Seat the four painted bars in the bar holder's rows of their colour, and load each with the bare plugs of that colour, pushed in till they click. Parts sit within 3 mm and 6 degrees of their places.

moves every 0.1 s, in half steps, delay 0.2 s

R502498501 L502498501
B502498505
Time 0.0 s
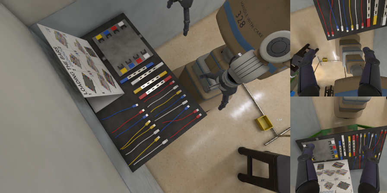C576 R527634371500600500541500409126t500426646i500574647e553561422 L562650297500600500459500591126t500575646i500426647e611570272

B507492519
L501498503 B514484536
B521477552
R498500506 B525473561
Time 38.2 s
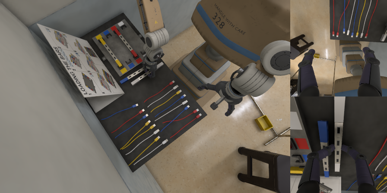C576 R498708342492600495558501419011t500484646i500512646e493608389 L563650288500600500434500575126t500575646i500426647e618570279

R500454503500502500500
R499428509500506500500
R493426522500518500500
R485450544500534500500
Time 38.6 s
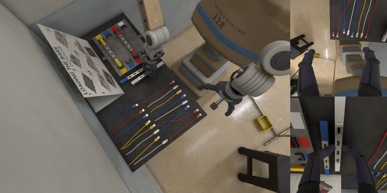C576 R498702342492600495557500418011t500485646i500512646e493603391 L563650288500600500434500575126t500575646i500426647e618570279

R479476559500546500500
R476486564500550500500
R477490562500550500500
R478492561500548500500e484498545
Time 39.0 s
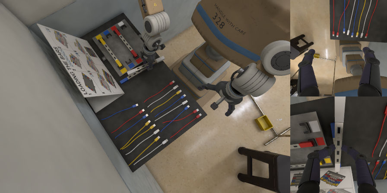C576 R494694351491600497534500406011t500485646i500512646e489600402 L563650288500600500434500575126t500575646i500426647e618570279

R478492563500550500500e486498547
R478492563500550500500e486500549
R478492561500548500500e489504546
R477494562503548500500e489504549
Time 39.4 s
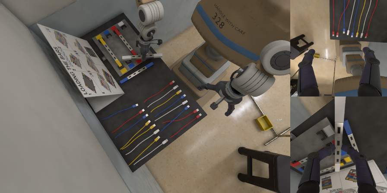C576 R489693364491600500498499400011t500485646i500512646e485600413 L563650288500600500434500575126t500575646i500426647e618570279

R477496562503550500500e491504550
R480496562500550500500
R478496563500550500500
R478496561500548500500
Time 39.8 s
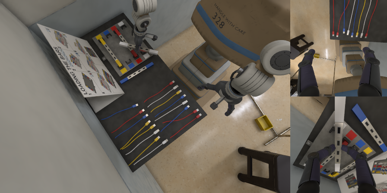C576 R484693377492600503463500407011t500485646i500512646e483601424 L563650288500600500434500575126t500575646i500426647e618570279

R478498561502548501500
R478498563502550501500
R482510556500544500500
R488528541500534500500
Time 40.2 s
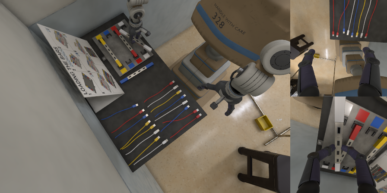C576 R479694391493600506433500426011t500485646i500512646e482604437 L563650288500600500434500575126t500575646i500426647e618570279

R492536524502522501500
R499528509e496512495
R502514501e498504489
hold
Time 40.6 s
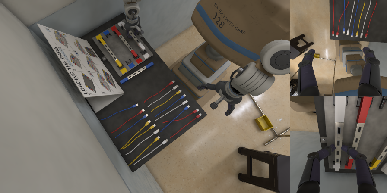C576 R476700398495600507419500442011t500485646i500512646e482607441 L563650288500600500434500575126t500575646i500426647e618570279

hold
hold
hold
R503494500
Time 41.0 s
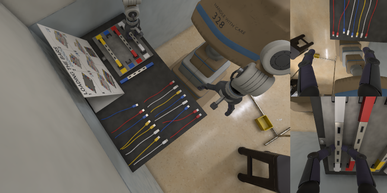C576 R476702398495600508418500442011t500485646i500512646e482608440 L563650288500600500434500575126t500575646i500426647e618570279

R504494498
hold
hold
hold
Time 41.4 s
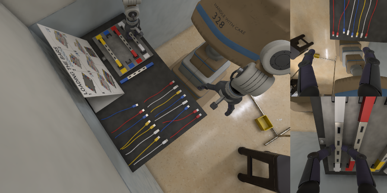C576 R476702398495600507418500442011t500485646i500512646e482608440 L563650288500600500434500575126t500575646i500426647e618570279

R504494498
R504498498
R506504499
R504508501
